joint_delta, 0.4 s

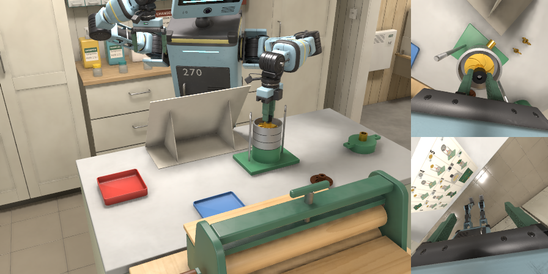R joints 138 34 -75 97 -60 115 -106, 402 -160 398, 0 0 -100, 0 -100 0, 110. L joints 132 47 -111 82 106 -88 93, 554 333 195, 1 -1 -100, -87 49 -1, 29. Torso joints 460. Base. Camera 1927 348 794, -88 -16 -45, -18 98 -2

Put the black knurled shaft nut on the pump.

R500499500498499500499500 L491501499501495508500472 B500500500
